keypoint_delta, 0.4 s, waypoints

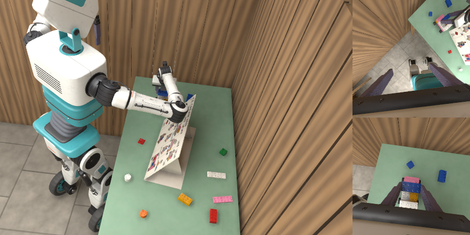R 70 1327 1409, 3 92 40, 100 1 -9, 63. L -335 987 1410, 0 100 0, 78 0 -62, 128. Base. Camera 2182, 8 74 67, 99 -11 0

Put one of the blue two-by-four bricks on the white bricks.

R499520499511500501492499503 L500500500 B500500500
